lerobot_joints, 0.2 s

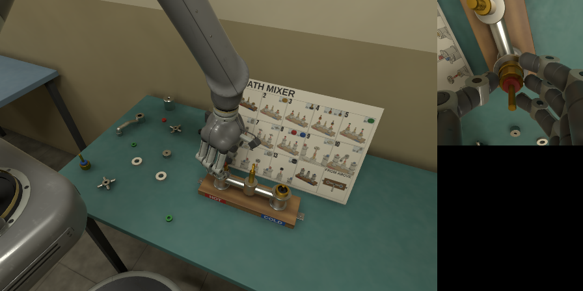R joints -7 44 -30 118 36 35 127, 495 -148 121, -1 1 -100, -97 22 1, 32, tips 0 -26 176, 30 19 176, 0 29 179, -30 19 176. Torso joints 908. Camera 72 -367 661, 62 34 -70, 49 -87 1
{"j1.pos": -7.1, "j2.pos": 44.4, "j3.pos": -30.2, "j4.pos": 118.0, "j5.pos": 36.0, "j6.pos": 35.3, "j7.pos": 127.2, "grip.pos": 21, "thumb_x.pos": 0.0, "thumb_y.pos": -26.4, "thumb_z.pos": 175.7, "index_x.pos": 30.3, "index_y.pos": 19.1, "index_z.pos": 176.4, "middle_x.pos": 0.0, "middle_y.pos": 29.0, "middle_z.pos": 178.5, "ring_x.pos": -30.3, "ring_y.pos": 18.8, "ring_z.pos": 176.1, "t1.pos": 907.5}

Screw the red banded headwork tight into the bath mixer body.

{"j1.pos": -7.1, "j2.pos": 44.4, "j3.pos": -30.2, "j4.pos": 118.0, "j5.pos": 36.0, "j6.pos": 35.3, "j7.pos": 127.2, "grip.pos": 27, "thumb_x.pos": 0.0, "thumb_y.pos": -33.0, "thumb_z.pos": 175.7, "index_x.pos": 30.3, "index_y.pos": 28.6, "index_z.pos": 177.4, "middle_x.pos": 0.0, "middle_y.pos": 31.6, "middle_z.pos": 178.5, "ring_x.pos": -30.3, "ring_y.pos": 28.2, "ring_z.pos": 177.1, "t1.pos": 907.5}
